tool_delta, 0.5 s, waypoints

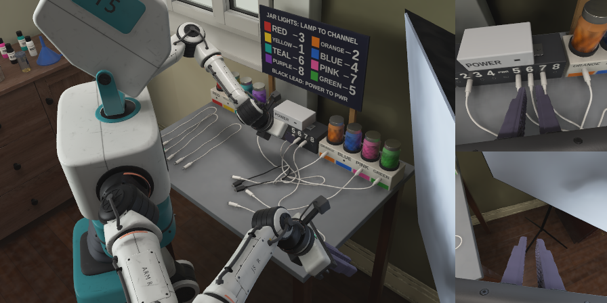R 188 848 632, 62 76 17, 27 0 -96, 17. L 120 946 1234, 47 75 46, 72 -2 -69, 17. Base. Camera 1801, -5 62 78, 100 9 0

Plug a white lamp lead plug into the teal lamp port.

R500500500 L453499448547475424500 B500500500
